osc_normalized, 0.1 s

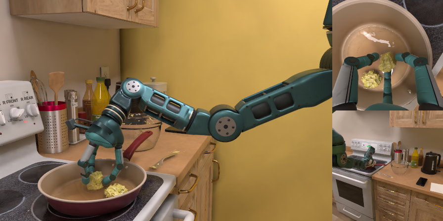R 340 593 36, 6 25 -97, 58 -80 -17, 43, tips 0 -32 153, 25 14 152, -25 15 153. Camera -413 760 355, 88 -44 -19, -44 -90 0

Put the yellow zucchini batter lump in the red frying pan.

[0.000, 0.001, 0.044, 0.000, 0.000, 0.000, -0.13, 0.000, -0.010, 0.002, 0.009, 0.005, 0.002, -0.008, 0.005, 0.002]
